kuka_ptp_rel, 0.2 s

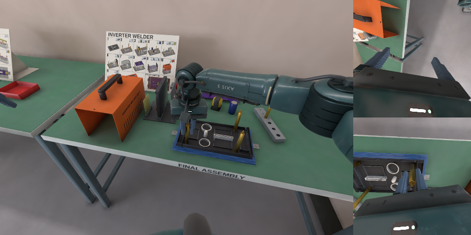R joints 89 5 -98 65 -88 83 -128, 526 12 885, 0 -1 -100, -14 99 -1, 20. L joints 126 106 -91 134 -85 99 -72, 308 407 1067, 43 -1 -90, -89 17 -42, 110. Torso joints 362. Base. Head 6 41. Camera 113 9 1298, 75 8 -65, 10 -99 0

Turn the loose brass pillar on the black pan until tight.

R: PTP_REL {A1 -0.08, A2 0.05, A3 0.14, A4 0.09, A5 -0.13, A6 0.01, A7 -7.66}
